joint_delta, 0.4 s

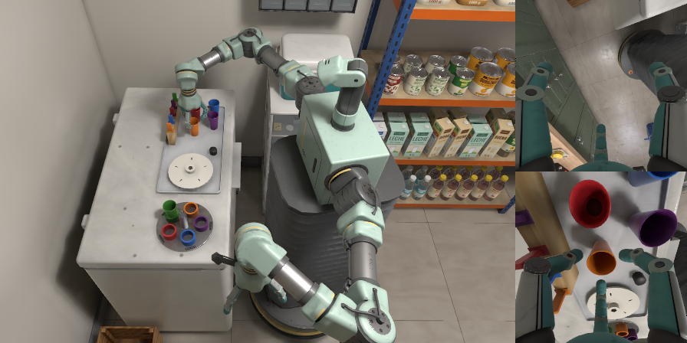R joints 84 73 -93 99 -123 98 47, 437 -468 91, 0 -1 -100, -63 78 0, 61, tips 0 -39 146, 33 19 146, -33 19 147. L joints 122 71 -99 121 -116 129 -85, 359 361 289, 0 0 -100, 0 -100 0, 142, tips 0 82 147, 71 -41 147, -71 -41 147. Torso joints 410. Base. Camera 456 731 1275, -15 -59 -79, -98 21 3

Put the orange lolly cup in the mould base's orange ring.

R477495500496502473515488t500506500i494497500m506497500 B500500500
